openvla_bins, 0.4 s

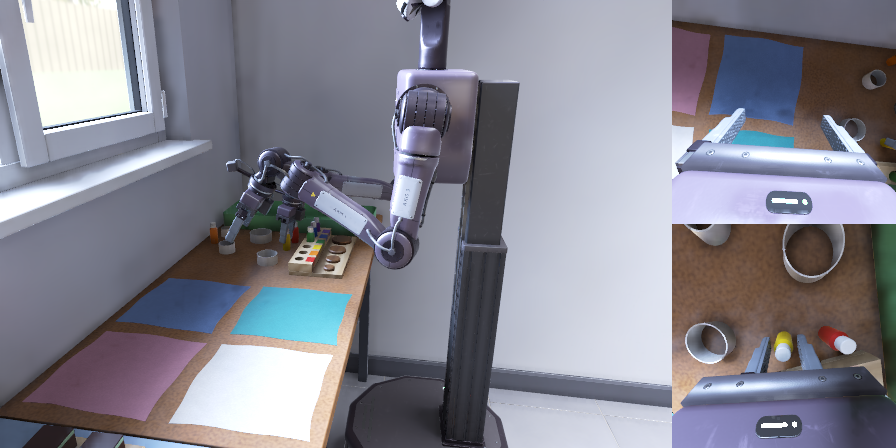R -165 43 1594, -20 90 39, 36 -30 88, 38. L -253 12 1251, -49 79 36, 15 -33 93, 110. Base. Camera 606, 1 -95 -33

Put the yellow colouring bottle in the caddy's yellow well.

127 128 128 128 128 128 74 128 128 128 128 128 128 255 128 128 128
